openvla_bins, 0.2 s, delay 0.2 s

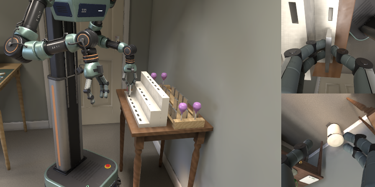R -176 15 925, 13 95 27, 45 -30 84, 56, tips 0 -37 145, 12 36 146, -12 36 146. L -74 -66 1547, -3 93 38, -97 6 -22, 5, tips 0 12 145, 12 -11 147, -12 -10 147. Base. Camera 630, 6 -93 -37

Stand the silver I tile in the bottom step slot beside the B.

128 128 128 128 128 128 114 128 128 128 128 128 128 128 128 128 128 128 128 128 128 128 0 128 128 128 128 128 128 128 128 128 128 128 128
